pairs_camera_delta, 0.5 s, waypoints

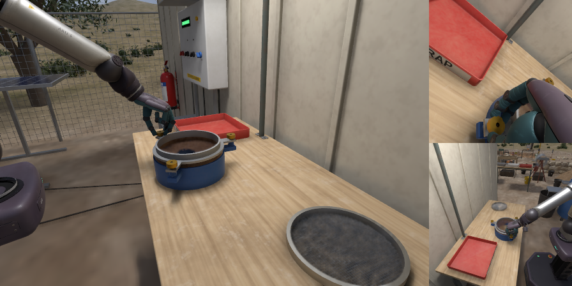R -177 -39 787, 4 92 38, 94 -16 30, 18, tips 15 28 124, 24 61 126, 5 61 125, -10 42 56, -22 42 51. Base. Camera 1162, -4 -92 -39

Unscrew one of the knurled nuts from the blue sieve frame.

position x=-1 y=+1 z=-1 rotation rx=-1.5 ry=-27.1 rz=-11.1 grip=-14 thumb thumb_x=+2 thumb_y=+21 thumb_z=-7 index index_x=-3 index_y=-14 index_z=-5 middle middle_x=+0 middle_y=-10 middle_z=-4 ring ring_x=+0 ring_y=+0 ring_z=+0 little little_x=+0 little_y=+0 little_z=+0 | base forward=+0 left=+0 turn_left=+0.0
